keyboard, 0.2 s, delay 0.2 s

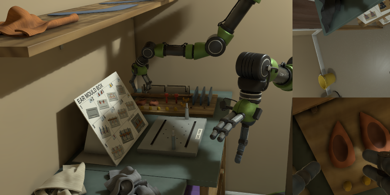R -59 596 1936, 2 100 -1, 87 -3 -49, 55, tips 0 -36 146, 12 36 147, -12 36 147. L 202 456 909, -52 69 -50, 50 72 48, 126, tips 0 75 145, 12 -74 147, -12 -74 147. Base. Camera 690, -2 31 95, 100 5 0

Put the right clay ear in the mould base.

-
